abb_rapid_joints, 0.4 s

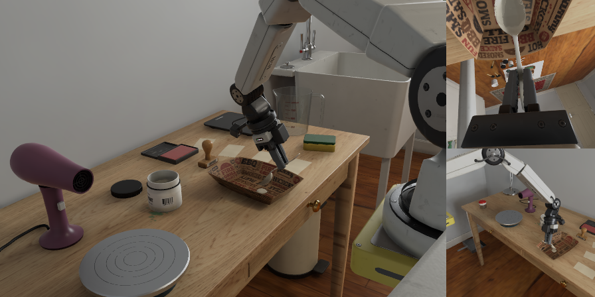R joints 36 66 71 -28 57 -18, 495 -368 102, -36 -22 -91, 4 -97 22, 7. Camera 87 416 501, 55 -75 -38, -81 -58 -3
MoveAbsJ [35.8,66.0,70.6,-27.5,56.7,-17.6], vmax, fine, tool0;
g_MoveTo 6.9;

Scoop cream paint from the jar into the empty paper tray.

MoveAbsJ [38.6,57.0,85.2,-27.7,39.3,-15.2], vmax, fine, tool0;
g_MoveTo 4.1;
